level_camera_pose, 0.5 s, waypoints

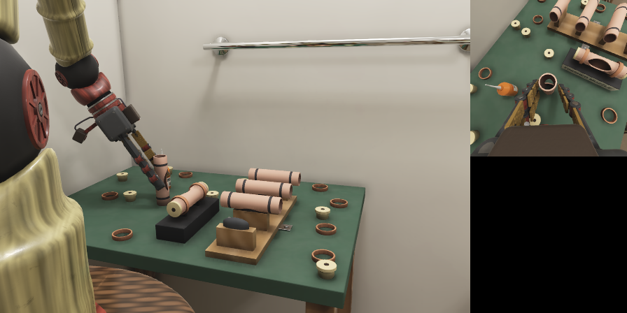R -181 271 857, 50 86 8, 16 0 -99, 44. Camera 336, -1 26 97, 100 2 0
R455568464550586508516500401044

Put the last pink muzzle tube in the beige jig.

R455568465570571509513500401044
